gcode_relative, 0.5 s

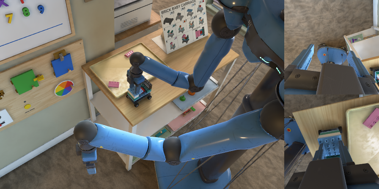R 397 -323 120, 0 0 -100, 50 -86 0, 38. L 635 111 240, 0 0 -100, 0 -100 0, 94. Base. Camera 568 489 1155, -16 -59 -79, -98 15 8

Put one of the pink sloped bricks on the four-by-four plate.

T1 G91 G1 X55.6 Y-72.8 Z8.3 A0.1 B0.1 C26.5 S73.0
